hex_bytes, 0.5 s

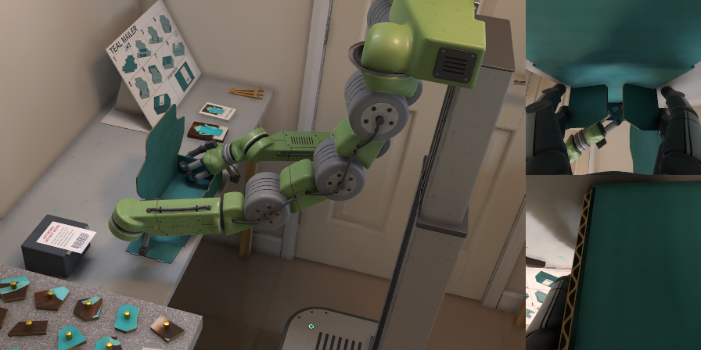R -131 1100 1462, -75 57 33, -34 9 -94, 4, tips 19 -11 144, 18 10 143, -18 8 143, -18 -12 145. L -161 1108 1249, 25 61 75, -95 0 31, 126, tips 18 76 145, 18 -76 145, -18 -75 146, -18 77 145. Base. Camera 1135, 5 61 79, 100 -7 0

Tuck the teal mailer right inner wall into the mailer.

8C381C882800800800FFF8008008008007EF8028007F37FD8008008007F97F77FE8008008000008008008008008008008008008008007EC809800800800
